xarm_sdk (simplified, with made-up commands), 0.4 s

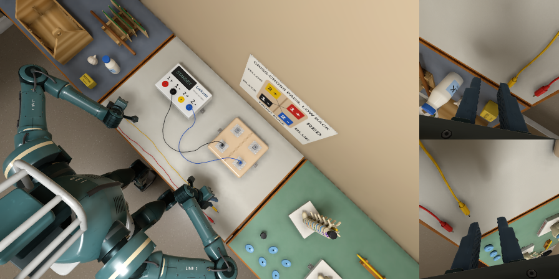R 332 -308 90, 22 -56 -80, 95 -5 30, 24. L 347 342 92, 26 54 -80, -94 -6 -35, 24. Base. Camera 410 -205 1177, 11 10 -99, 70 -71 0
right.set_servo_cartesian([332.4, -307.6, 90.4, 159.7, 31.7, 76.1])
right.set_gripper_position(182)
left.set_servo_cartesian([346.7, 341.8, 92.4, -156.6, 29.6, -74.0])
left.set_gripper_position(183)
base.move(0.0, 0.0, 0.0)

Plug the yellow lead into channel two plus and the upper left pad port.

right.set_servo_cartesian([311.1, -316.2, 74.1, 176.0, 42.2, 87.0])
left.set_servo_cartesian([314.3, 384.8, 73.1, -176.0, 42.5, -87.3])
